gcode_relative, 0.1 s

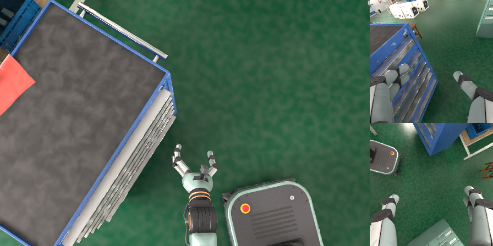R 653 -251 1162, 12 34 -93, 92 30 23, 126, tips 0 -75 146, 12 74 147, -12 74 147. L 442 322 958, 80 -10 -60, -32 -90 -28, 89, tips 0 54 145, 12 -52 146, -12 -53 147. Camera 402 355 2117, 12 -2 -99, -22 -98 -1

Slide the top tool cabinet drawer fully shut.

M2
